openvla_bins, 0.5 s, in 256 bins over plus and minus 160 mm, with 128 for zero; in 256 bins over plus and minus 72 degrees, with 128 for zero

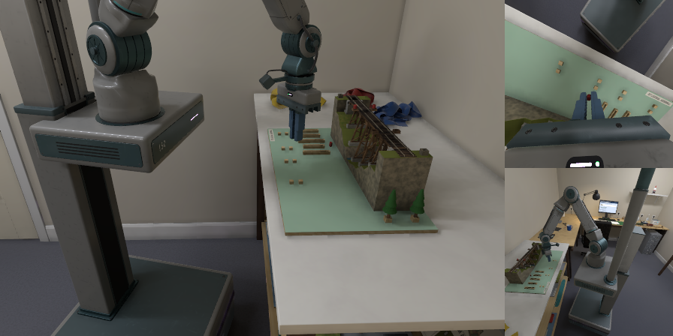R 110 -83 881, 1 88 47, -53 -39 75, 8. Base. Camera 440, 0 -88 -47

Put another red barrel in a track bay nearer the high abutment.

223 108 66 128 128 128 16 128 128 128
